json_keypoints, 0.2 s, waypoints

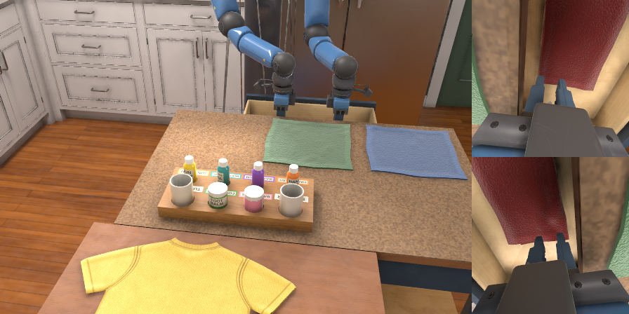R 457 136 756, 0 0 -100, 100 1 0, 22. L 455 337 756, 1 0 -100, -100 -1 -1, 22. Base. Camera 1826 209 1541, -81 -14 -57, -17 99 -1
{"right": {"points": [457.4, 136.2, 876.3, 436.0, 136.3, 756.4, 478.3, 136.6, 756.3]}, "left": {"points": [454.0, 336.7, 876.3, 433.6, 336.4, 756.2, 476.1, 336.7, 756.4]}, "base": [0.0, 0.0, 0.000]}

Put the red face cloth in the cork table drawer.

{"right": {"points": [455.3, 137.8, 898.7, 435.2, 137.3, 778.5, 477.5, 137.7, 778.9]}, "left": {"points": [452.8, 336.6, 899.4, 433.0, 336.3, 779.1, 475.4, 336.6, 779.6]}}
